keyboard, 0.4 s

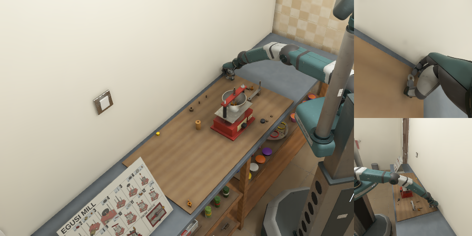R 201 1370 1676, 0 100 1, -55 -1 83, 9, tips 17 27 107, 19 58 108, 6 44 69. Base. Camera 1378, -6 71 70, 100 8 0

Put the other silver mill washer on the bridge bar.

> r14 x9 middle 0 0 -4
